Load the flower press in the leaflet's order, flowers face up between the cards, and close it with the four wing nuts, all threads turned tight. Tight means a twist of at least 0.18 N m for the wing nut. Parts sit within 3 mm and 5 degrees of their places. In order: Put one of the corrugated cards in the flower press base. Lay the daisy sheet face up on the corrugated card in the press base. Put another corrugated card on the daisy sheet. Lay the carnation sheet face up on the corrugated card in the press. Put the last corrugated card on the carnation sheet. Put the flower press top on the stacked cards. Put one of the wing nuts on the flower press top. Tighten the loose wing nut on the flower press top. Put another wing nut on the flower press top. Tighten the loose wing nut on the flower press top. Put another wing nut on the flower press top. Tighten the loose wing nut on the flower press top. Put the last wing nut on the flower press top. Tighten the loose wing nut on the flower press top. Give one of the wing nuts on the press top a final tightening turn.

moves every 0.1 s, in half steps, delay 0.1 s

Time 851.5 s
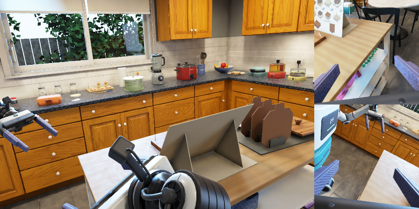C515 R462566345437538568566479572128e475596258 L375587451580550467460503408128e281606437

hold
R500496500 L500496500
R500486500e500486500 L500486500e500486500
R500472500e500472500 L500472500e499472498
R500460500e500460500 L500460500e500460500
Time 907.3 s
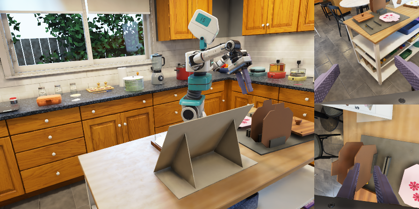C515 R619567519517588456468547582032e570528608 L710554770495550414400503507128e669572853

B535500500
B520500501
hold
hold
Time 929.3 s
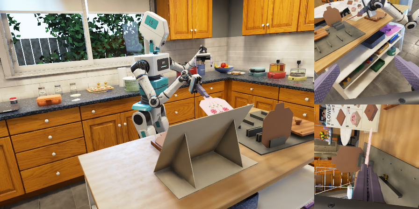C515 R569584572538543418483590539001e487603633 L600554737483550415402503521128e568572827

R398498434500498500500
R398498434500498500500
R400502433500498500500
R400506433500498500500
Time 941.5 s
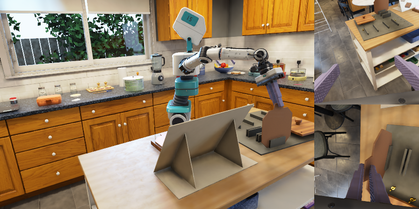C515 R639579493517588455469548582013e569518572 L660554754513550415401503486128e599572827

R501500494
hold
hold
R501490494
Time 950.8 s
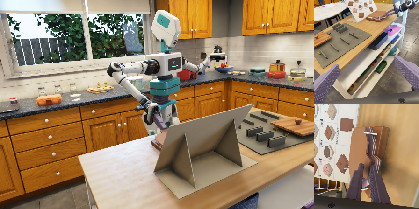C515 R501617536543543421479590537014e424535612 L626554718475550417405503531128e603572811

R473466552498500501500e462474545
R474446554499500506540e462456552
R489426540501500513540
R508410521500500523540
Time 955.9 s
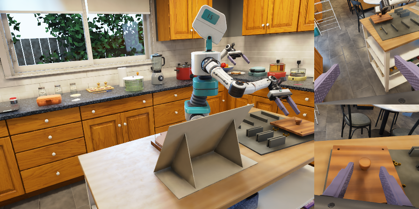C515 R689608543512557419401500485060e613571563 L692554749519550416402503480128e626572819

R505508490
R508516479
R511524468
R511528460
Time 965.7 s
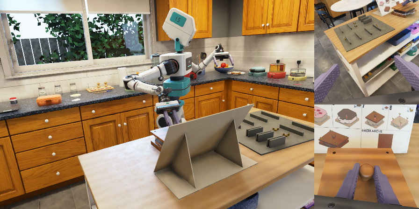C515 R516606506523557421404500471033e449559613 L647554732496550414400503506128e602572816

hold
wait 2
R500500500
R500502500499500498500
R500502500
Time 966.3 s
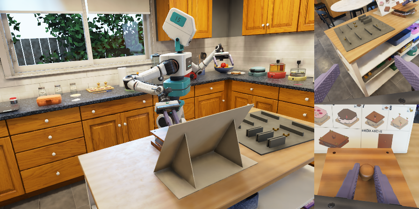C515 R516606506523557421404500471033e449559613 L647554732496550414400503506128e602572816

R498502501
R498504501
R500510500
R501514502
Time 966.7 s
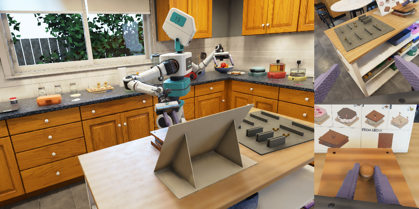C515 R516608506524557421404500471033e449560614 L647554732496550414400503506128e602572816

R501518502e501494494
R500520500e500488493
R500516500e502500496
R498508501
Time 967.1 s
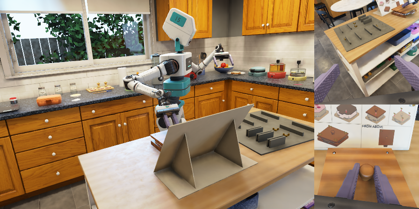C515 R516612506524557421404500471033e449560613 L647554732496550414400503506128e602572816

R499504503
hold
hold
R500500500502500499523
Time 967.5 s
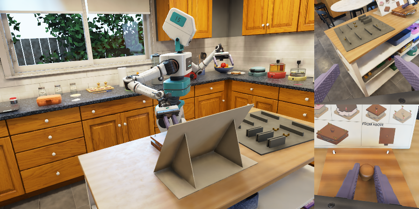C515 R516613506524557421404500471033e449560613 L647554732496550414400503506128e602572816

hold
hold
hold
hold
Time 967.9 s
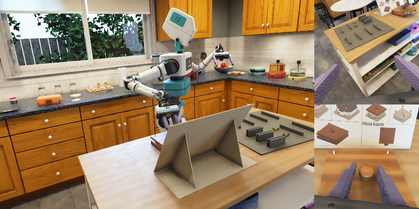C515 R516613506524557422404500471055e449560612 L647554732496550414400503506128e602572816

hold
R499500503
R498490508e493484504
R494478518e490466506
R490456530
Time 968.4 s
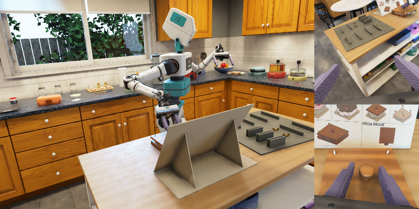C515 R516612508524557422404500471056e448556613 L647554732496550414400503506128e602572816

R489438540500502500500
R501444539507514500500
R518466536517530501483
R542504537530550503500e550484398
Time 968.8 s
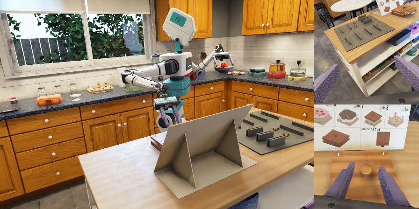C515 R514601515521559422403501475056e445549617 L647554732496550414400503506128e602572816

R565536544536564501500e595484349
R581546555537568498500e630494345
R590542566536566497500e640494366
R598532571531560493500
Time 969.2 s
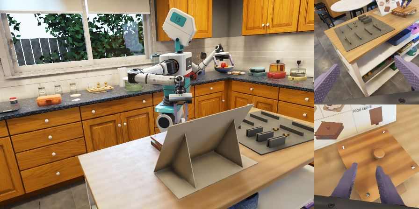C515 R530607526487579440403503525039e471546583 L647554732496550414400503506128e602571816

R604528572529554489500
R609522566525550487500
R613520562522546486500
R616516558518542484500
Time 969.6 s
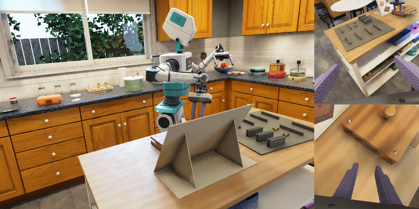C515 R553613541474590466421501561039e500541570 L647554732496550414400503506128e602572816

R620512553516540483500
R621510547514540482500e603484495
R622508542514538482500
R624506534512536481500
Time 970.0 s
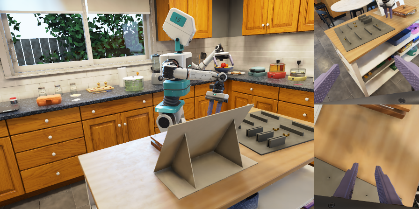C515 R576616551477596482441500581039e518539568 L647554732496550414400503506128e602572816

R627506530509534480500
R628502524506534480500
R628500520505534481500e588500528
R625500512505532481500
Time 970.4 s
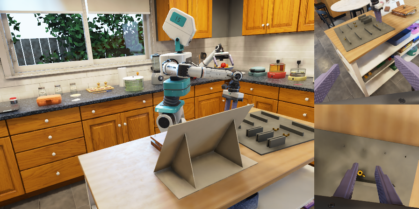C515 R607617559488599496469500595039e544539572 L647554732496550414400503506128e602572816

R619498506503530482500
R589498504500522486500
R557498500498514489500
R527500498499506494500
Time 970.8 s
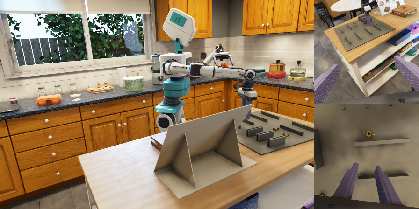C515 R630616561498600500488500599039e559541580 L647554732496550414400503506128e602572816

R510500496
R501500497499500498500
hold
hold
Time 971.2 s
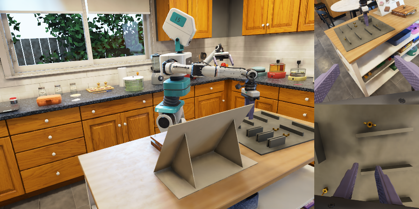C515 R632617561500600500490500600039e559541580 L647554732496550414400503506128e602572816

hold
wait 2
R501500497
hold
hold
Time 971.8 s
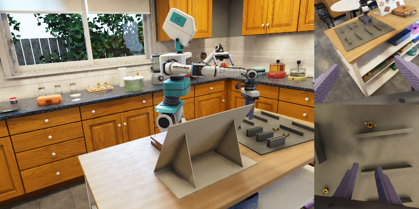C515 R632616560501600500490501600039e560541580 L647554732496550414400503506128e602572816

B501500501
B506500509
B516500525
R504502502 B528501542
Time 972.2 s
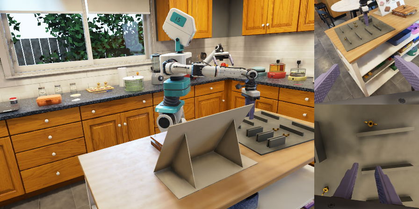C515 R636616562501600500488500599039e566541580 L648554734498550414400503504128e601572818

L506502501 B537502554
R505502504 L504502502 B540502559
B537502557
B530502547
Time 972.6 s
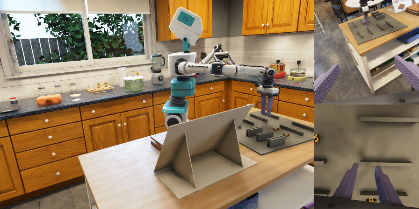C515 R675617578500600500472500596039e604541584 L658554749512550414401503488128e597572824

B520501531
R498498497 B508500513
R496498493 L498498497
hold
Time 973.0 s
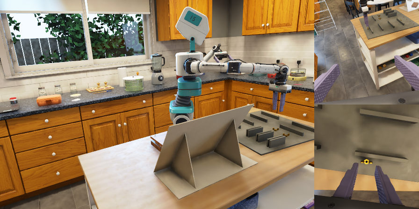C515 R692617587500600499464500593039e616541587 L661554757519550415402503480128e595572826

hold
hold
hold
L497500499
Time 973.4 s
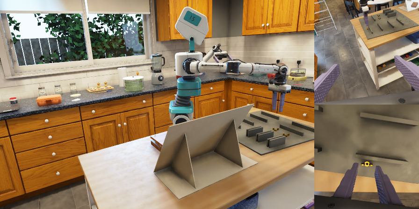C515 R690617586501600500465500594039e615541587 L660554756518550416402503480128e595572826

hold
hold
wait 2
R501502502
R501502502501500502500
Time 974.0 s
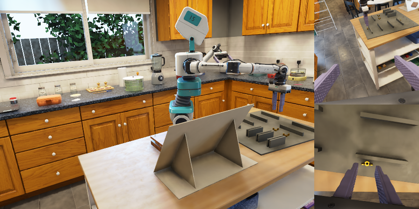C515 R690617587501600500465500594039e615542587 L660554756518550416402503480128e595572826

R501502502
R500506500
R500514500
R500524500
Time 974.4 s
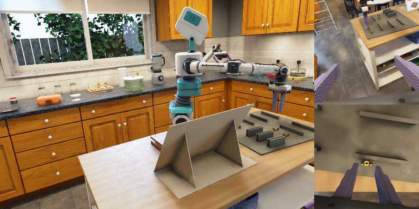C515 R690617587500600500465500594039e616542587 L660554756518550416402503480128e595572826

R500532500
R500534500
R500530500
R500520500
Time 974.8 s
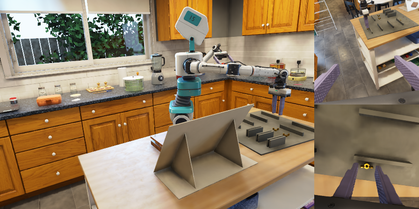C515 R690624587500600500465500594039e616546588 L660554756518550416402503480128e595572826

R500508500
hold
R500502500500500500497
R500502500500500500496
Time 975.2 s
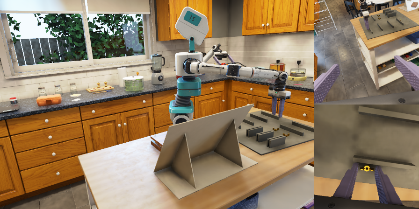C515 R690626587500600500465500594039e616546588 L660554756518550416402503480128e595572826

hold
hold
R500498500500500500497
hold
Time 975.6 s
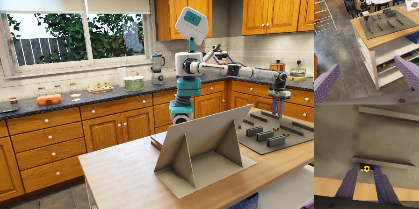C515 R690626587500600500465500594033e616547588 L660554756518550416402503480128e595572826

R500500500500500500497
hold
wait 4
R498502501
hold
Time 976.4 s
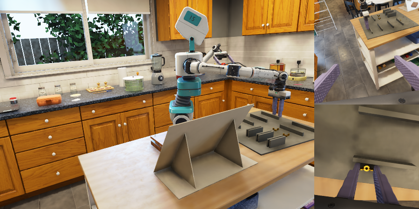C515 R690626587500600500465500594031e616546588 L660554756518550416402503480128e595572826

hold
hold
R504502502
R508502505
R516502507
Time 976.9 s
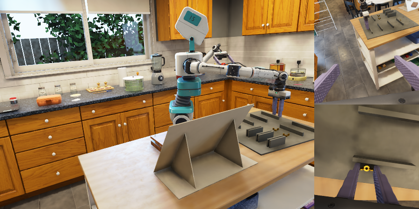C515 R691626587500600500465500594031e617547589 L660554756518550416402503480128e595572826

R519500507
R516500507
R511500503500500500507
hold
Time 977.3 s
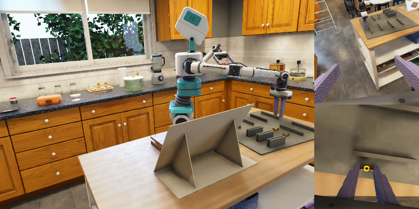C515 R694627589499600500465499594031e620548594 L660554756518550416402503480128e595572826

hold
hold
R500498500
R500490500
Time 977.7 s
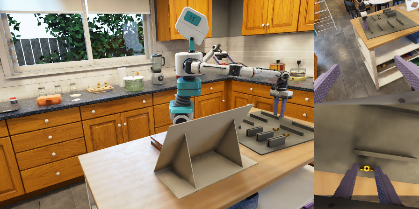C515 R694626589500600500465500594038e620547594 L660554756518550416402503480128e595572826

R502482499
R502470499
R500464500
R498468501
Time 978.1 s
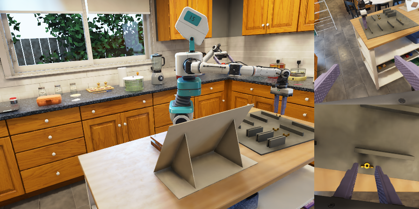C515 R695621588500600500465500594038e620545593 L660554756518550416402503480128e595572826

R498478501
R500490500
hold
hold
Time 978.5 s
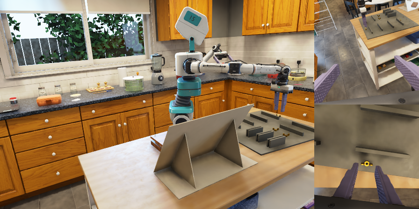C515 R694618588500600500465500594038e620543593 L660554756518550416402503480128e595572826

hold
R500500500500512500480
R500500500500528500500
R500500500500550500500e496492498
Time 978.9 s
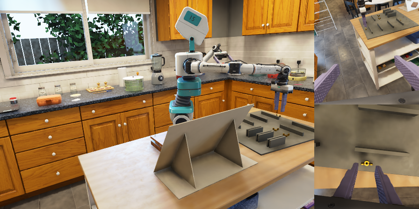C515 R694618588500600500471500596038e620543593 L660554756518550416402503480128e595572826

R500500500500570500500
R499498498500580500500
R498500501500586500500
R497500499500588500500
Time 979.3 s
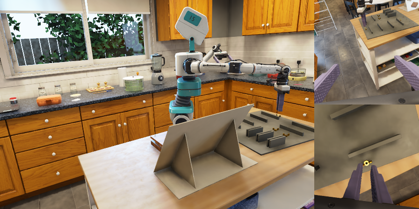C515 R694617588500600500524500597018e620543593 L660554756518550416402503480128e595572826

R498500501500588500500e498494497
R500500500500584500500
R500500500500578500500
R498500501500558500500
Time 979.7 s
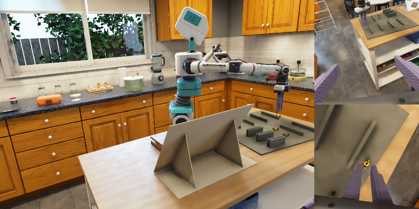C515 R694617588500600500582500557018e620542592 L660554756518550416402503480128e595572826

R498500501500536500500
R500500500500518500500
hold
R500506500
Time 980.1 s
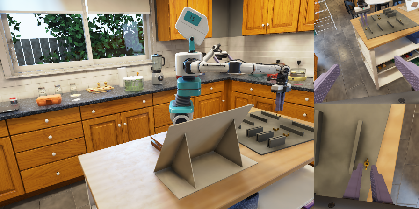C515 R694617589500600500591500542018e619542592 L660554756518550416402503480128e595572826

R500512500
R500522500
R500530500
R500532500
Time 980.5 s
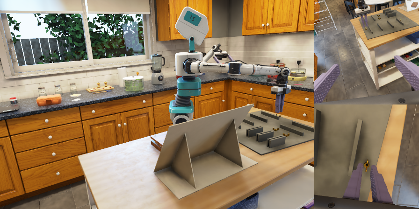C515 R694622589500600500591500542018e620545592 L660554756518550416402503480128e595572826

R500528500
R502518499
R502510499499500498481
hold
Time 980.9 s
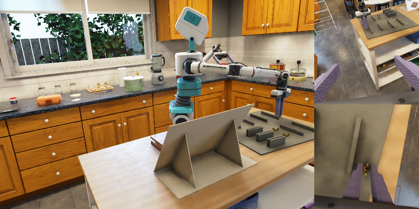C515 R694626588500600500591500542018e620547593 L660554756518550416402503480128e595572826

hold
hold
hold
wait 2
R500486500
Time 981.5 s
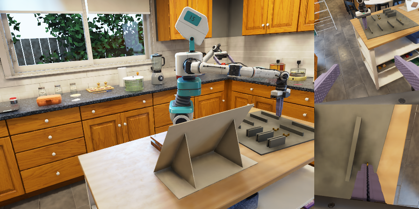C515 R694626588500600499591500542002e620547593 L660554756518550416402503480128e595572826

R497470499
R492450498501494502500e493470488
R484438493501484502500e483462480
R459446479500462500500e457466449
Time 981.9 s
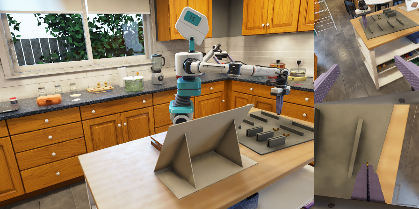C515 R693618588500600500589500545002e617541589 L660554756518550416402503480128e595572826

R430462466500438500500e429474427
R408476454501420502500
R395486448502408503500
R392490447501404502500
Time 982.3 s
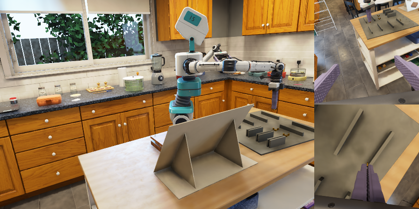C515 R677611580501600499556500583002e598538573 L660554756518550416402503480128e595572826

R390490448501402502500
R389490446499402503500
R392490447499402503500
R391490445499402503500
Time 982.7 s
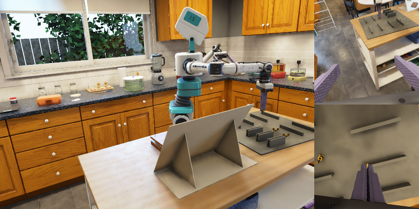C515 R653608569501600500486500599002e574540563 L660554756518550415402503480128e595572826

R392490447501402502500
R390490448501402502500
R392490447498402501500
R392490447498404501500
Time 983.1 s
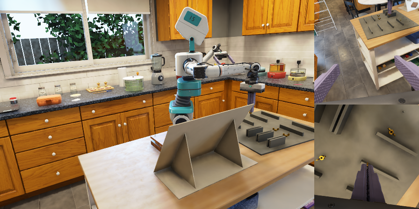C515 R629606557501600501422500563002e550542561 L660554756518550415402503480128e595572826

R392490447499404503500e408522515 Le500498500
R392492447499402503500
R395492448501402502500
R396490449501406502500
